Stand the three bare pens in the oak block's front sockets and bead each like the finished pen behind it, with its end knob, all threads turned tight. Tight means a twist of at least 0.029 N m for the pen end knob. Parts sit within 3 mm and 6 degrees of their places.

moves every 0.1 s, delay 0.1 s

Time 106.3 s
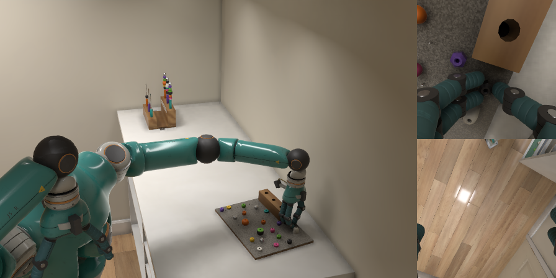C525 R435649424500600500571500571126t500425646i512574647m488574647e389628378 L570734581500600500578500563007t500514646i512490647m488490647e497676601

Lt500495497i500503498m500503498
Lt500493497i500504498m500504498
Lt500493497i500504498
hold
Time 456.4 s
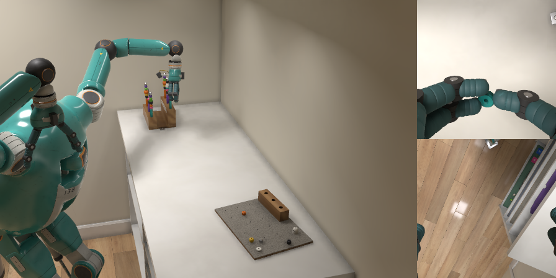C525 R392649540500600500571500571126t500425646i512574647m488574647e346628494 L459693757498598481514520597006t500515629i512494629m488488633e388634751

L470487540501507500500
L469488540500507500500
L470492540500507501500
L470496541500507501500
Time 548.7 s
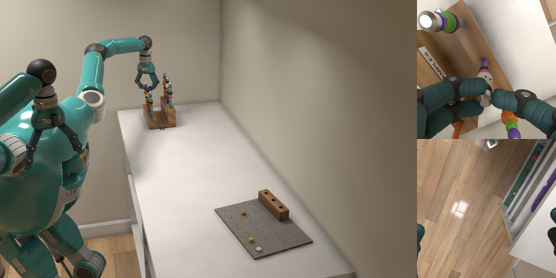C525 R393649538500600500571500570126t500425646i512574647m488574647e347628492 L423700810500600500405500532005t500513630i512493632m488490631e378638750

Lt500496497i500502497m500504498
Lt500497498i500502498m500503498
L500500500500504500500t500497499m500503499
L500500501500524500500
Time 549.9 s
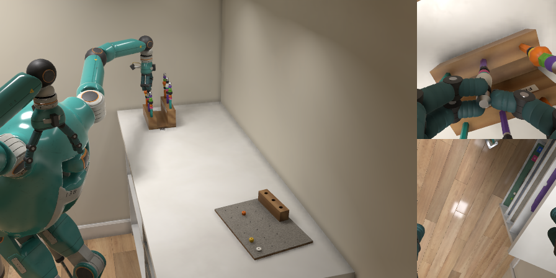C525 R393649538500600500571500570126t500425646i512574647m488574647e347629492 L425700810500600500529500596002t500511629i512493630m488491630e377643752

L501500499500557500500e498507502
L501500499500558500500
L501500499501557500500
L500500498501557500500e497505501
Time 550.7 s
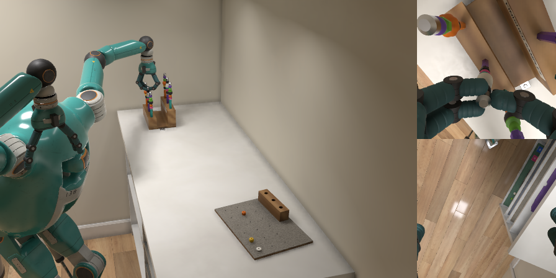C525 R393649538500600500571500570126t500425646i512574647m488574647e347629492 L425700809500600500590500455002t500511629i512493630m488492630e375647753

L498500499500557500500
L498500499500557500500e498505501
L498500499500557500500
L498500500500558500500
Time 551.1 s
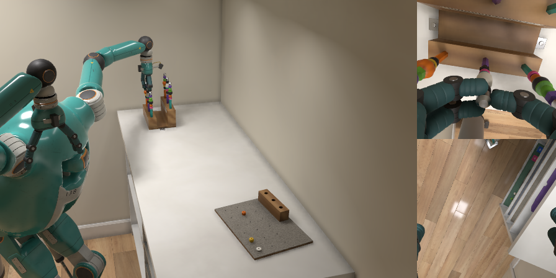C525 R393649537500600500571500570126t500425646i512574647m488574647e347628492 L424700808500600500525500403002t500511629i512493630m488492630e374649754

L498500500500554500500e498504500
L498501500500533500500
L499500500500512500500
L500500500500502500500
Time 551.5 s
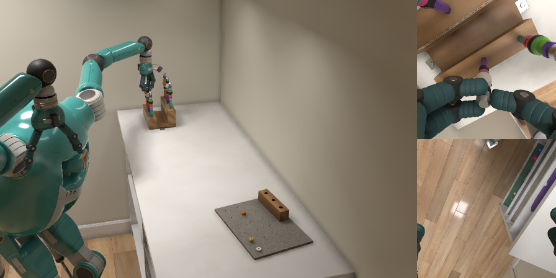C525 R393649538500600500571500570126t500425646i512574647m488574647e347628492 L424700808500600500463500407002t500511629i512493630m488492630e373650754

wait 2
Lt500498498i500501499m500502499
Lt500502500i500495500m500497500
Lt500505500i500492500m500493500
Li500492500m500493500
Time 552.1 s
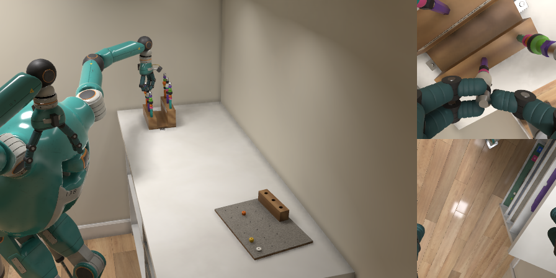C525 R393649538500600500571500570126t500425646i512574647m488574647e347628492 L424700808500600500463500407005t500512629i512491630m488490630e373650754

Lt500504500i500493500m500494500
Lm500496500
hold
L500500500500496500500t500504500i500497500m500497500
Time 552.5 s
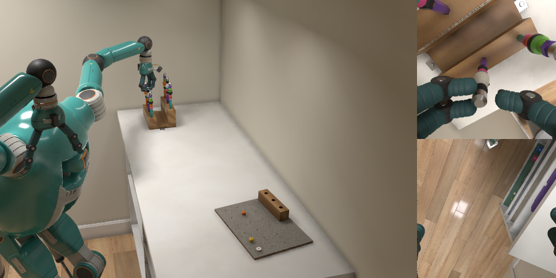C525 R393649538500600500571500570126t500425646i512574647m488574647e347628492 L424700808500600500463500407016t500517629i512483630m488483630e373650754

L501500500500477500500
L502500500500456500500
L502500500500445500500e502498500
L502500500500444500500
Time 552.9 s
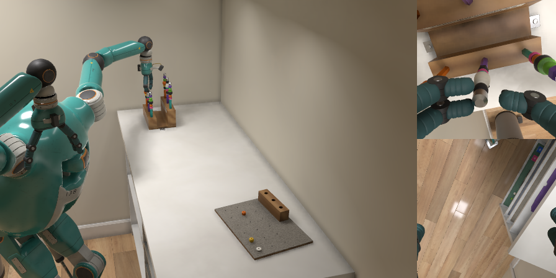C525 R393649538500600500571500570126t500425646i512574647m488574647e347628492 L424700808500600500507500400022t500520629i512481630m488481630e374649754

L502500501500444500500
L501500501500444500500e502497500
L501500502500444500500
L501500502500443500500
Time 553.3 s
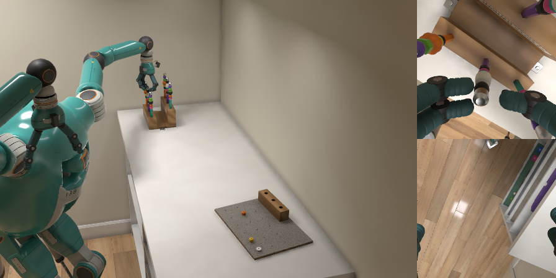C525 R393649538500600500571500570126t500425646i512574647m488574647e347628492 L425700809500600500579500439023t500520629i512481630m488481630e375648753

L501499502500443500500e503497500
L501499502500444500500
L500500502500444500500
L499500502500444500500
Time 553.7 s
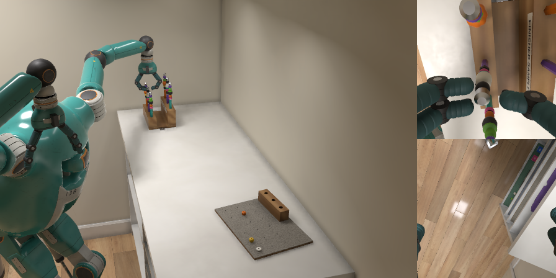C525 R393649538500600500571500570126t500425646i512574647m488574647e347628492 L425700810500600500598500520023t500520629i512481630m488481630e376646753

L499500501500444500500e501498499
L499500501500443500500
L499500501500443500500
L498500501500443500500
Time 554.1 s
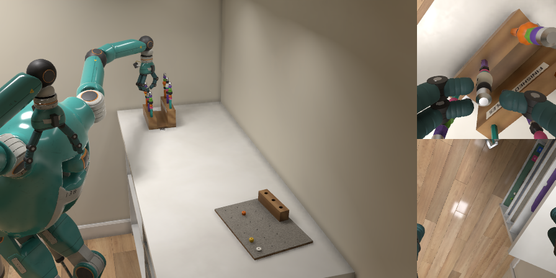C525 R393649538500600500571500570126t500425646i512574647m488574647e347629492 L425700810500600500550500587023t500520629i512481630m488481630e377644753

L498500500500444500500e499496499
L498500500500444500500
L498500500500444499500
L498500499500444500500e500494498
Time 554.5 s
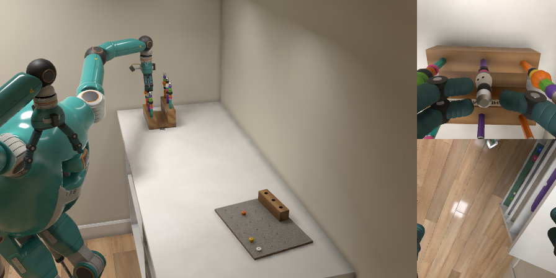C525 R393649538500600500571500570126t500425646i512574647m488574647e347628492 L424701810500600501468499595023t500520629i512481630m488481630e377642752

L499499499499443500500
L500499499499444500500
L499500498500444500500e500493497
L500500498500444500500t500499500
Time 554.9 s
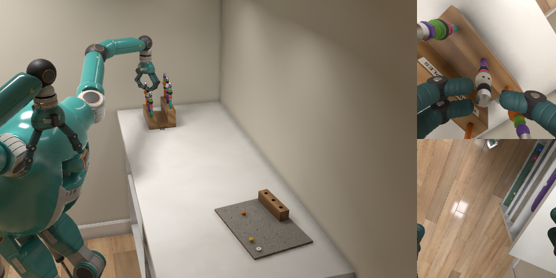C525 R393649538500600500571500570126t500425646i512574647m488574647e347628492 L423700810500600500408500538023t500520629i512481630m488481630e378638751

L500500498500443499500t500497500i500501500m500502500
L501500499500447500500t500496500i500503500m500503500
L501500499500468500500t500495500i500505500m500505500
L501500499500489500500m500505500
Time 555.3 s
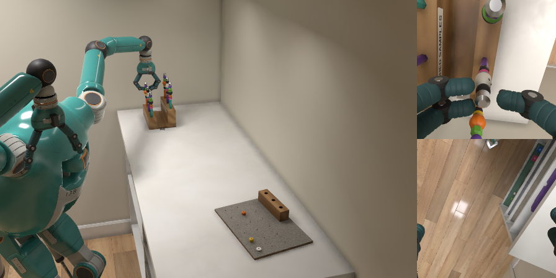C525 R393649537500600500571500570126t500425646i512574647m488574647e347628492 L423700809500600500408500461018t500517629i512482630m488483630e379634749

Li500505500m500505500
Lt500498500i500505500m500505500
L500500500t500497500i500505500m500505500
Li500505500m500505500
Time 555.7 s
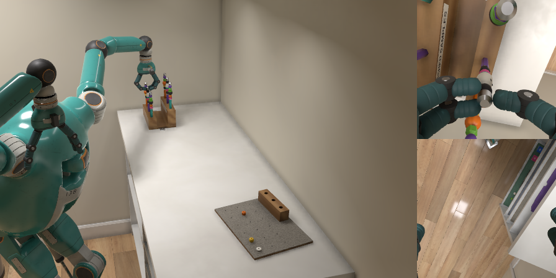C525 R393649538500600500571500570126t500425646i512574647m488574647e347628492 L423700809500600500409500458009t500514629i512488630m488489631e379634749

Lt500501500i500505500m500501500
Li500505500m500499500
Lt500499500i500499500m500501500
Lt500496498i500500499m500503498
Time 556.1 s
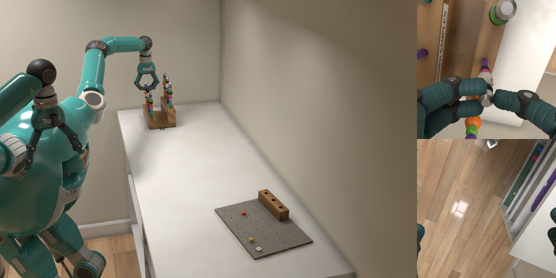C525 R393649538500600500571500570126t500425646i512574647m488574647e347628492 L423700809500600500409500458006t500515629i512493631m488490631e379634749

Lt500494497i500501498m500505498
Lt500496498m500504498
Li500503499
Li500503499
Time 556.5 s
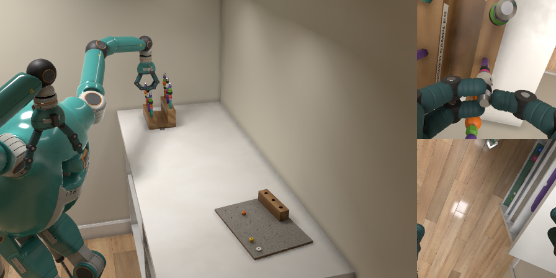C525 R393649538500600500571500570126t500425646i512574647m488574647e347628492 L423700809500600500409500458003t500512628i512492630m488491630e379634749

Lt500496499m500504499
Lt500496498i500503498m500504498
L500500500500504500500i500504498m500505498
L500500501500524500500t500495498
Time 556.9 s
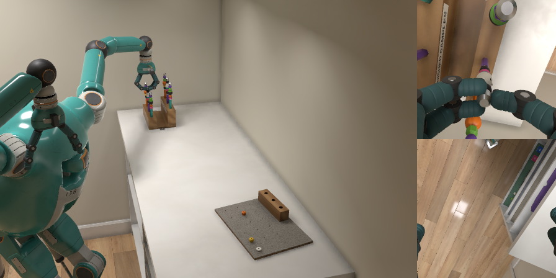C525 R393649538500600500571500570126t500425646i512574647m488574647e347628492 L423700809500600500409500459002t500512629i512492630m488492630e379634749

L499500502500545500500
L499500502500554500500e495509504
L499500502500556500500i500505498m500505498
L500500502500556500500
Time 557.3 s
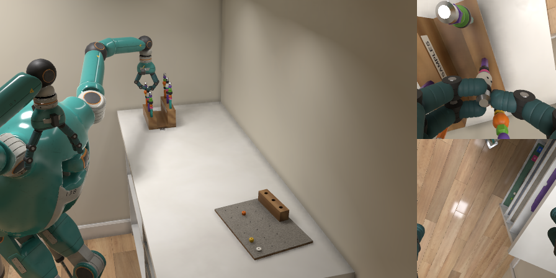C525 R393649537500600500571500570126t500425646i512574647m488574647e347628492 L423700809500600500403500523001t500511629i512492630m488493630e378636750

L501500502501556500500t500495497e498509503
L501500502501557500500
L501500501500557500500t500494497i500506497m500505497
L501500501500557500500e500508503
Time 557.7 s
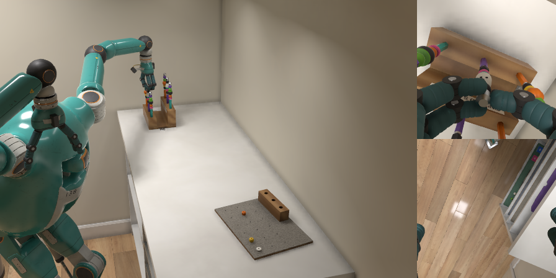C525 R393649537500600500571500570126t500425646i512574647m488574647e347628492 L424700810500600500454500589001t500511629i512492630m488493630e377640751

L501500501500557500500
L501500500500557500500
L501500499501557500500e497505502
L502500499501557500500
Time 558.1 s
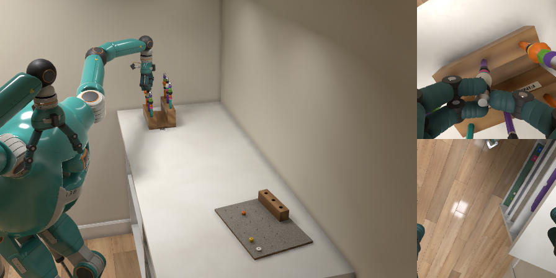C525 R393649538500600500571500570126t500425646i512574647m488574647e347629492 L424700810500600500536500593000t500510628i512492631m488495630e377642752

L501500499500557500500
L501500499500557500500e498507502
L500500498500556500500
L500500498500556500500
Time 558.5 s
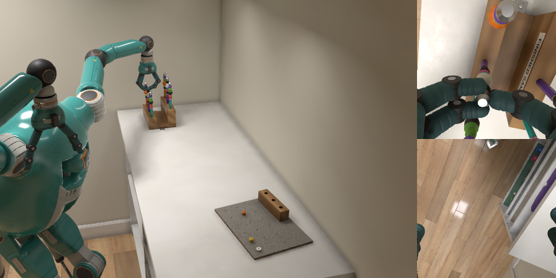C525 R393649537500600500571500570126t500425646i512574647m488574647e347628492 L425700810500600500594500533000t500510629i512492631m488496629e376645753

L500500498500557500500e498506501
L499500498500557500500
L499500498500557500500
L498500499500557500500e497505501
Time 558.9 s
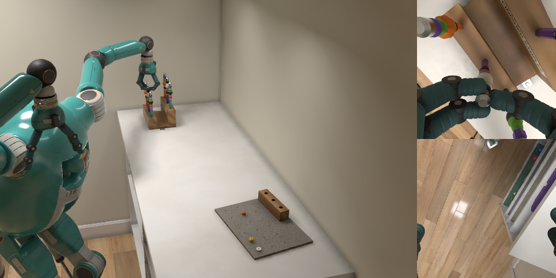C525 R393649537500600500571500570126t500425646i512574647m488574647e347628492 L425700809500600501587501451000t500510629i512492631m488497629e375647753

L497500499500557500500
L497500499499557500500
L497500500499557500500e498505500
L497500500500557500500
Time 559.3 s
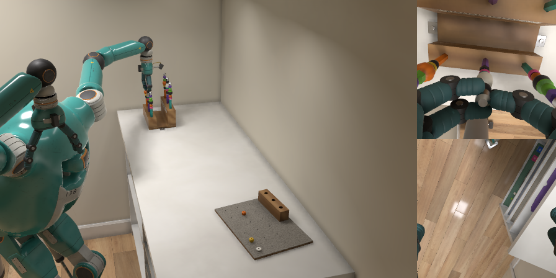C525 R393649538500600500571500570126t500425646i512574647m488574647e347628492 L425700808500600500520500402000t500510629i512490631m488499628e374648753

L496501500500553500500
L497501500500533500500
L498501500499512501500m500498502
L498501500499502501500
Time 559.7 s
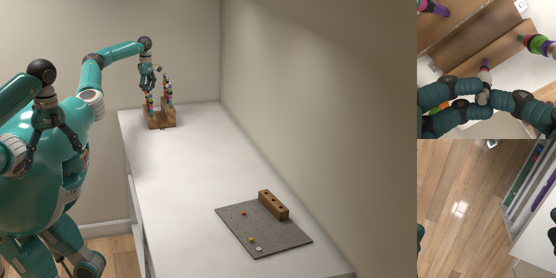C525 R393649537500600500571500570126t500425646i512574647m488574647e347628492 L424700808501600501460501409000t500510629i512488632m488499627e373650753

hold
Lt500496498i500508497m500499501
Lt500499499i500503499m500499500
Lt500501500i500499500
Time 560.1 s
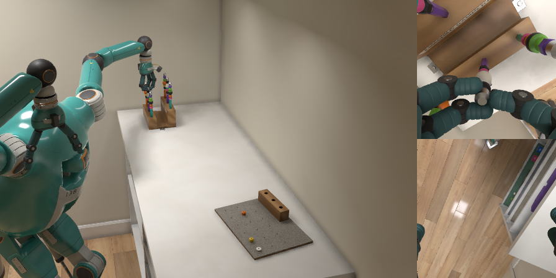C525 R393649537500600500571500570126t500425646i512574647m488574647e347628492 L424700808500600500459500409000t500510629i512488632m488499628e373649754

Lt500502500i500498500m500497500
Lt500503500i500497500m500496500
Lt500505500i500496500m500494501
Lt500505500i500495499m500485502
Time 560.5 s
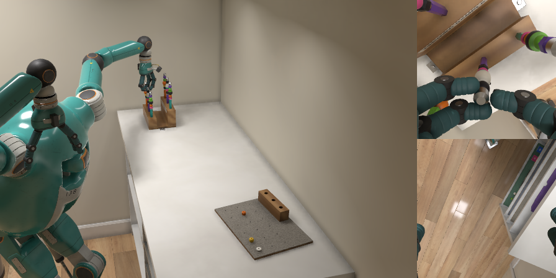C525 R393649538500600500571500570126t500425646i512574647m488574647e347628492 L423700808500600500459500409004t500513629i512485632m488497627e373650754

Lt500504500i500496499m500483503
Li500497498m500484503
Li500501499m500495502
Li500502500m500501501
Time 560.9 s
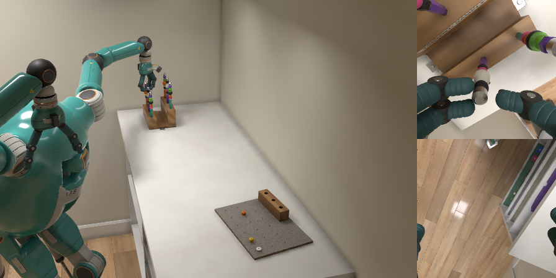C525 R393649538500600500571500570126t500425646i512574647m488574647e347628492 L423700808500600500459500409019t500517629i512481630m488480630e373650754

Li500503500
Lm500503500
Li500501500
hold
Lt500504500i500497500m500497500
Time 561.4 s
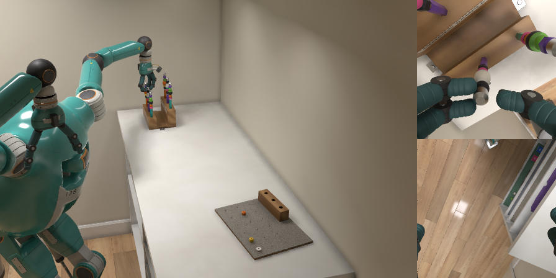C525 R393649538500600500571500570126t500425646i512574647m488574647e347628492 L423700808500600500459500409017t500518629i512483630m488484631e373650754

Lm500496500
L500497500t500504500i500496500m500496500
L500488500
L500478500t500503500i500496500m500497500e504495499
L501465500t500511501i500489500m500489500e508491498
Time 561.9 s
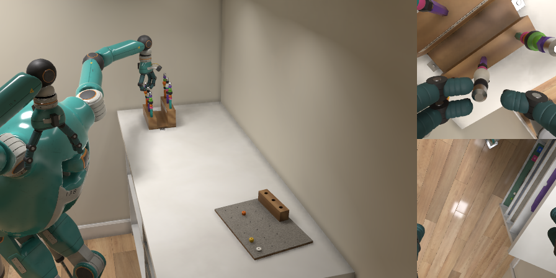C525 R393649538500600500571500570126t500425646i512574647m488574647e347628492 L423698808500600500459500409025t500522629i512480630m488480631e374649753

L501457498500499500500t500514506i500483509m500482509
L504456492500494500500t500513508
L507459485500489500500
L510469481500485500500i500497502
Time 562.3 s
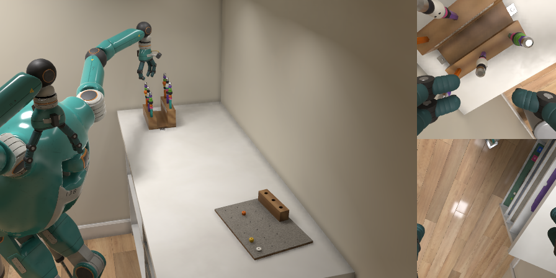C525 R393649538500600500571500570126t500425646i512574647m488574647e347628492 L424681807500600500463500407053t500535634i512464637m488464638e378643752

L512479479500483500500t500501501e499485494
L512484478499482500500
L511485478499482500500
L511485478500482500500t500501501
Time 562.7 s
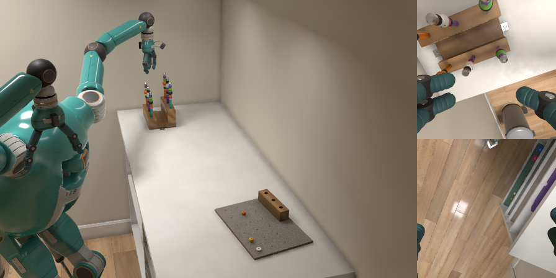C525 R393649538500600500571500570126t500425646i512574647m488574647e347628492 L429670798500600501487501401060t500538638i512462639m488461640e378636750

L511485478500482500500
L511485478499482500500t500501500
L511485478499482500500
L511486480500484500500
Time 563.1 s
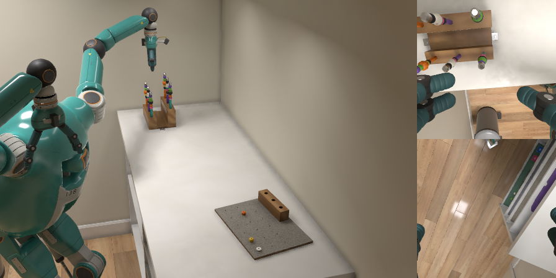C525 R393649537500600500571500570126t500425646i512574647m488574647e347628492 L434663789500600500515500401061t500539639i512462639m488461640e377632748

L510488482500486500500
L508491486499489500500
L505494491499492500500
L502497496500496500500
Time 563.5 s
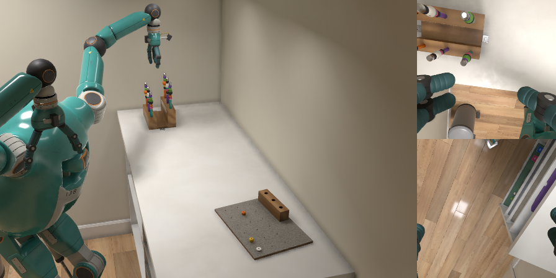C525 R393649537500600500571500570126t500425646i512574647m488574647e347628492 L438658781500600500535500406061t500540638i512462639m488461640e379629746

hold
hold
hold
hold
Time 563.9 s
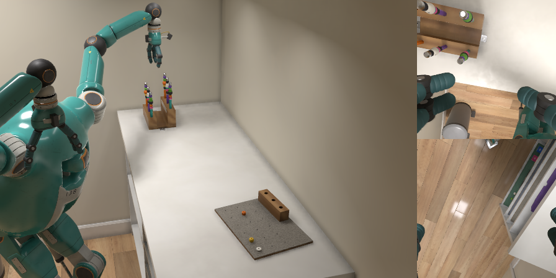C525 R393649538500600500571500570126t500425646i512574647m488574647e347628492 L439657780500600500539501408061t500540638i512462639m488461640e379629746

hold
hold
hold
hold
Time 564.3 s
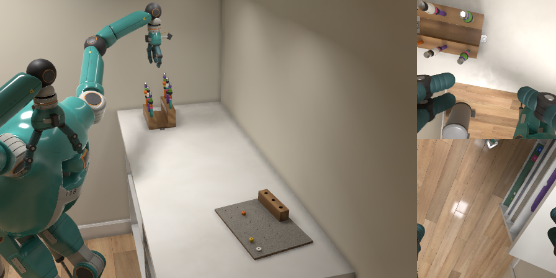C525 R393649538500600500571500570126t500425646i512574647m488574647e347628492 L439657780500600500539500408061t500540638i512462639m488461640e379629746

hold
